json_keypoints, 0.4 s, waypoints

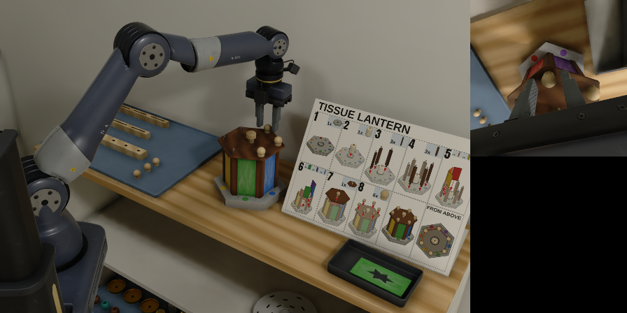R 370 -513 176, 0 0 -100, -59 -80 1, 36. Base. Camera -862 -384 842, 85 -3 -53, -3 -100 1
{"arm": {"points": [370.9, -512.7, 296.0, 387.0, -490.7, 175.9, 353.7, -535.7, 176.2]}, "base": [0.0, 0.0, 0.000]}

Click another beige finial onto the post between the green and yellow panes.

{"arm": {"points": [384.6, -453.6, 325.7, 402.8, -429.4, 205.7, 367.0, -477.9, 205.7]}}
